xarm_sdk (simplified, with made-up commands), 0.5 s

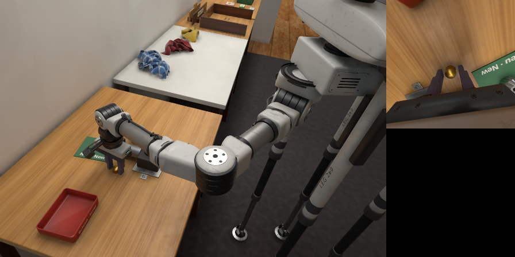R 783 -17 15, 0 0 -100, 83 -55 0, 36. Base. Camera 661 617 718, -16 -76 -63, -99 12 10
arm.set_servo_cartesian([783.0, -17.1, 15.2, 179.8, 0.1, 56.6])
arm.set_gripper_position(281)
base.move(0.0, 0.0, 0.0)

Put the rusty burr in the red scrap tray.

arm.set_servo_cartesian([782.8, -17.1, 44.2, 179.8, 0.1, 55.6])
